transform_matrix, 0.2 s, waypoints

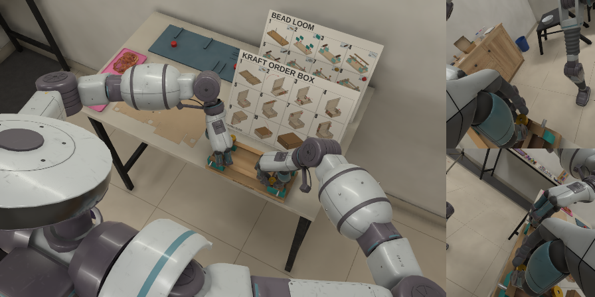R 538 -206 899, -1 0 -100, -2 100 0, 11, tips 26 43 152, 34 70 153, 9 78 154. L 545 -12 899, 0 0 -100, 63 77 0, 13, tips 18 -42 152, 34 -77 154, 8 -74 153. Base. Camera -41 -398 2068, 45 28 -85, 47 -88 -5
right matrix: -1.000 -0.023 -0.005 0.538 -0.023 1.000 0.004 -0.206 0.005 0.004 -1.000 0.899; gripper: 0.011; thumb: 0.026 0.043 0.152; index: 0.034 0.070 0.153; middle: 0.009 0.078 0.154
left matrix: -0.775 0.633 0.003 0.545 0.632 0.775 -0.004 -0.012 -0.005 -0.002 -1.000 0.899; gripper: 0.013; thumb: 0.018 -0.042 0.152; index: 0.034 -0.077 0.154; middle: 0.008 -0.074 0.153
base: 0.000 0.000 0.000

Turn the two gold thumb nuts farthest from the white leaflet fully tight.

right matrix: -0.996 -0.093 0.003 0.539 -0.093 0.996 0.004 -0.205 -0.003 0.004 -1.000 0.901; gripper: 0.012; thumb: 0.026 0.042 0.152; index: 0.033 0.071 0.153; middle: 0.008 0.079 0.154
left matrix: -0.864 0.504 0.003 0.542 0.504 0.864 0.005 -0.011 0.000 0.006 -1.000 0.900; gripper: 0.015; thumb: 0.019 -0.041 0.152; index: 0.034 -0.078 0.154; middle: 0.009 -0.075 0.153
